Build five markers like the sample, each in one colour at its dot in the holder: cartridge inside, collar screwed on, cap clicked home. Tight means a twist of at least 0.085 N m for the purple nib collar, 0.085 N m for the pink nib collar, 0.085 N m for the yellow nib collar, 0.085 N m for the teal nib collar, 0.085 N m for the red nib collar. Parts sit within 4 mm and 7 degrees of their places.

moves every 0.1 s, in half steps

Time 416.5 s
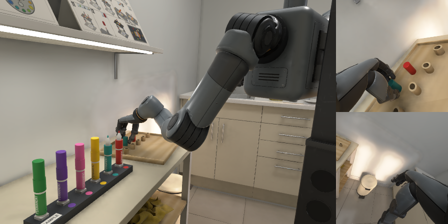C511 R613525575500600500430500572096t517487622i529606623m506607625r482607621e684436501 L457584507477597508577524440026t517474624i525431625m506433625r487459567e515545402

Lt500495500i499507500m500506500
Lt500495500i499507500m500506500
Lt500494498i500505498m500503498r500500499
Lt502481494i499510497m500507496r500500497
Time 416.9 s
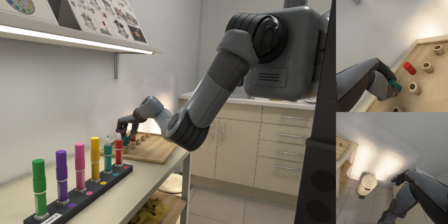C511 R613525575500600500430500572096t517487622i529606623m506607625r482607621e685436501 L457584507477597509577524440016t516470624i525438625m506437624r487459566e515545403

Lt503477492i499511496m500509496
L500498498t502483495i499508498m500506498r500500497
L500480498t502485495i499508497r500500497
L500458494r500500497
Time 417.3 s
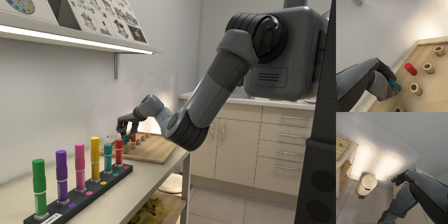C511 R613525575500600500430500572096t517487622i529606623m506607625r482607621e684436501 L458583507477597509577524440014t516469623i525438625m506438624r487459563e515545402

L499440478500502500500t502486496m500505498r500500497
L499432456500506500500r500500497
L498432432500510500500t503484495m500506498
L500440412500514498500t503481494i499510497m500507497r500499497e490466405
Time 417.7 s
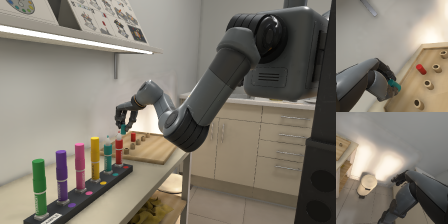C511 R613525575500600500430500572096t517487622i529606623m506607625r482607621e685437501 L457567496477597510573524436014t517469623i525438624m506438624r487459559e513542393

L498448402500516498500t503479493i499511497m500508497e495454391
L499454398500520500500t503478492m500509496
L499458398498522500500t503479492r500499499
L501458396498522500500t503480493m500508497
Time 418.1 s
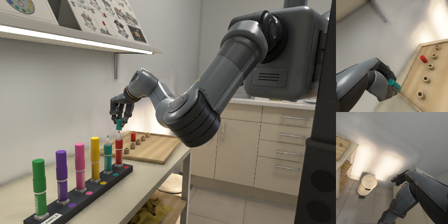C511 R613525575500600500430500572096t517487622i529606623m506607625r482607621e685436501 L457557474479597513563524426014t517468623i525437625m506438624r486458557e513530368

L501458396500524498500t503481493
L499458396500524498500t503482494
L499458396500524500500
L499458396498522500500t503483494i499510497m500507497e549394427
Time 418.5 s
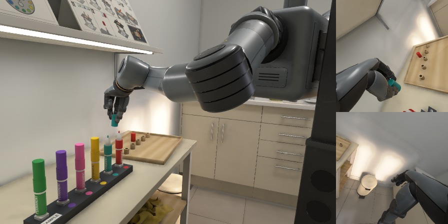C511 R613525575500600500430500572096t517487622i529606623m506607625r482607621e685436501 L458548451482597517548524416014t517468623i525437625m506438624r486457556e521509346

L499464398498520498500e556408441
L498472400500518498500e563446460
L496490412500512500500e566500476
L496510430500508500500e555538493
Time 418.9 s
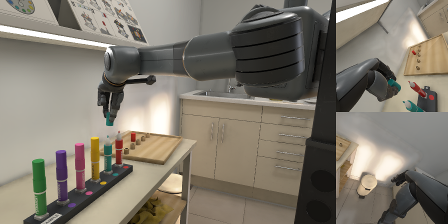C511 R613525575500600500430500572096t517487622i529606623m506607625r482607621e685436501 L458544432484597519538524411014t517468623i525437625m506438624r486457556e534498337

L497522456e534534500
L497524480
L498518494498500500500t502485495i499509497m500506498
Lt501488496i499508497m500504498
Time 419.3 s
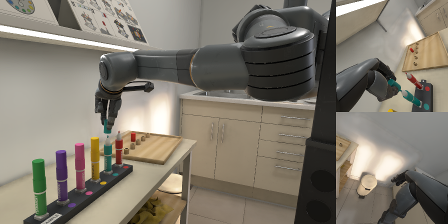C511 R613525575500600500430500572096t517487622i529606623m506607625r482607621e685436501 L457548427484597519537523410014t517468623i525437625m506438624r486457556e539503337

hold
Lt502487496
Lt503484495i499509498m500506498
L498504500498500496500t503482494i499509497
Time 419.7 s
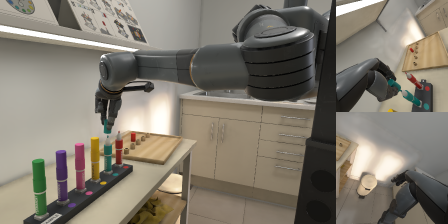C511 R613525575500600500430500572096t517487622i529606623m506607625r482607621e685436501 L457548427484597518537523410014t517469623i525438625m506438624r486457556e539503337

L498510500496500494500i499510497m500507498
L498514500495500490500
L496518500491500485500t503483495
L496524500i499509497m500506498
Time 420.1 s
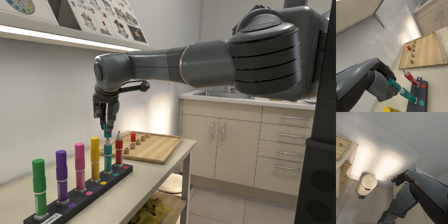C511 R613525575500600500430500572096t517487622i529606623m506607625r482607621e685436501 L457551427492599514538516409014t517469623i525438625m506438624r486457556e534501338

L500528500
L502526498t502484495
L502522500t502485495
L500520500m500505498
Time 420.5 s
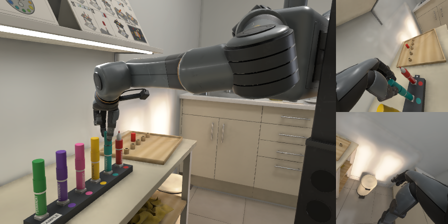C511 R613525575500600500430500572096t517487622i529606623m506607625r482607621e685436501 L457557427493599513538515409014t517468623i525437625m506438624r486457556e533502338

L498518500t502486496i499508498
L500518500
L502520498t502483495i499510497m500506498
L500518498t502481494i499511496m500508497
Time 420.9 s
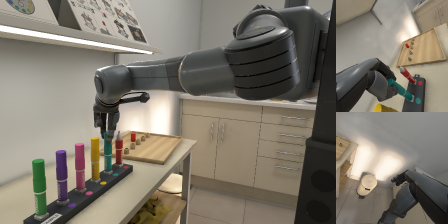C511 R613525575500600500430500572096t517487622i529606623m506607625r482607621e685436501 L457558428492599514538516409014t517468623i525437625m506437624r486457556e533503339

L498516498t503479492i499513495m500509496
L498508498i499513496
L498500498t503478492i499513496
L500492498t503476491i499515495m500511496
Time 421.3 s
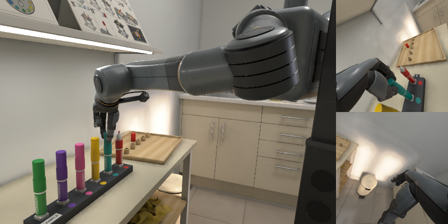C511 R613525575500600500430500572096t517487622i529606623m506607625r482607621e685436501 L457558427492599513538515409014t517467623i525437625m506437624r486457556e533503339

L500488500
L500488500t503479492i499513495m500509496
L500494500500502500500t503485495i499510497m500506497
Lt503486496i499509498m500506498
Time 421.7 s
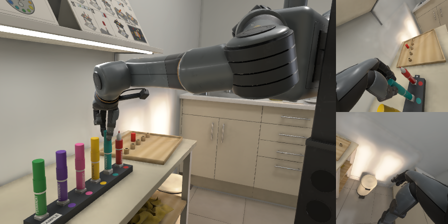C511 R613525575500600500430500572096t517487622i529606623m506607625r482607621e684436501 L457556427493599513538515409014t517468623i525437625m506437624r486457556e533502339

hold
Li499509497
Lt502486496m500505498
Lt502488496i499508497m500504498
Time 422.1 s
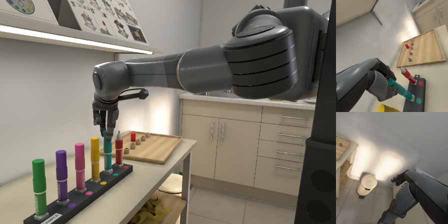C511 R613525575500600500430500572096t517487622i529606623m506607625r482607621e685436501 L457556427493599513538515409014t517469623i525437625m506438624r486457556e533502339

L500504500
L500508500
Lt502486495m500505498
Lt502484495i499509497m500506498
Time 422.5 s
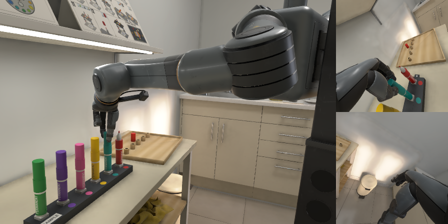C511 R613525575500600500430500572096t517487622i529606623m506607625r482607621e685436501 L457558427493599513538515409014t517468623i525437625m506438624r486457556e533502339

Lt502483495i499510497
Lt502482494m500507497
Lt502487496i499508498m500505498
Lt501496499i500503499m500502499
L500502500t500501500i500499500m500499500
